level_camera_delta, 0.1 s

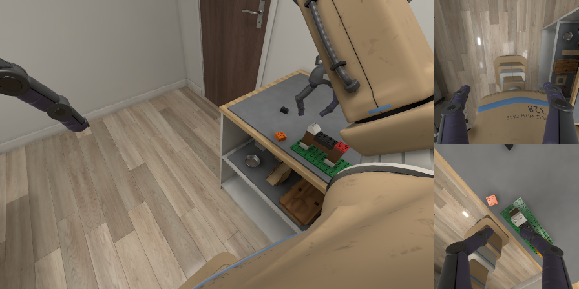R 291 339 439, 2 100 -1, 100 -2 -6, 46, tips 0 -32 146, 0 31 146. L -198 112 88, 0 100 0, 79 0 62, 126, tips 0 75 146, 0 -74 147. Base. Head -38 48. Camera 511, 0 74 67, 100 0 0

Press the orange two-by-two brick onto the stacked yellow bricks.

R468538531501478502500i500500500 L500500500 B500500500
